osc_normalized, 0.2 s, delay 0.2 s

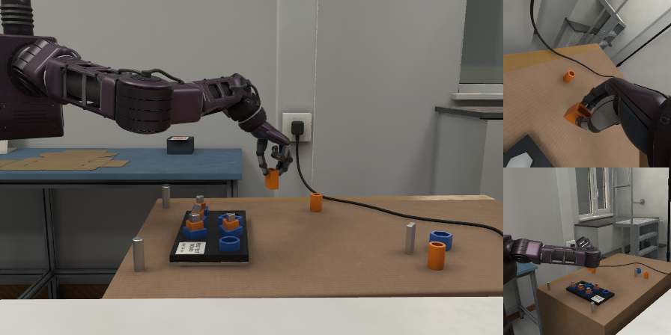R 495 -368 125, 0 0 -100, 95 -31 0, 16, tips 13 23 105, 19 51 106, 5 52 105, -9 35 48, -18 34 44. Base. Camera -122 -1160 321, 57 80 -19, 82 -58 1

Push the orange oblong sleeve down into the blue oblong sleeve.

[-0.001, -0.003, -0.001, 0.002, -0.002, 0.000, 0.97, 0.000, 0.000, 0.000, 0.000, 0.000, 0.000, 0.000, 0.000, 0.000, 0.000, 0.000, 0.000, 0.000, 0.000, 0.000, -0.182, -0.297, 0.105]
